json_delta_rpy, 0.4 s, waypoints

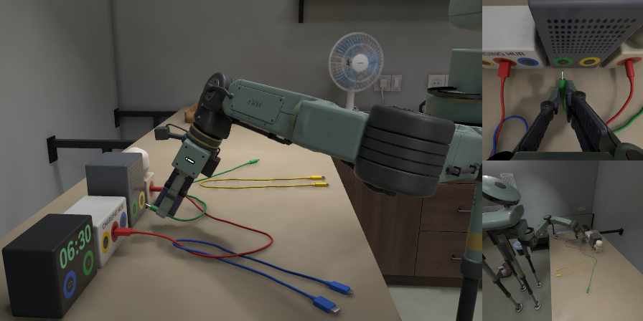R 770 27 42, 50 0 -87, -1 -100 -1, 10. Base. Camera 560 814 354, 8 -96 -26, -100 -8 0

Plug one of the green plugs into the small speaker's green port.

{"arm": {"position": {"x": 2.6, "y": -0.3, "z": -1.7}, "rotation": {"roll": -0.1, "pitch": -0.2, "yaw": 0.0}, "grip": 0.00}, "base": {"forward": 0.1, "left": 0.0, "turn_left": 0.0}}
